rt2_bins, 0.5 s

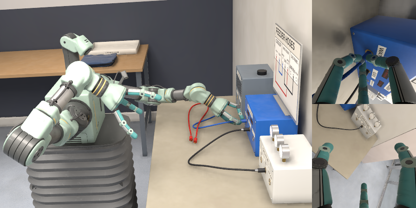R 322 -352 351, 78 7 -62, 27 -93 23, 142, tips 0 -82 147, 71 41 147, -71 41 147. L 715 218 63, 81 -28 -52, 59 48 65, 9, tips 0 14 144, 10 -8 146, -7 -8 145. Base. Camera 454 -1623 880, -6 93 -36, 100 4 -6

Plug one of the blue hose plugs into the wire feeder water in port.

0 130 128 128 128 128 128 0 128 128 128 128 128 128 128 128 128 118 128 127 128 128 128 240 128 128 128 128 128 128 128 128 128 128 128 128
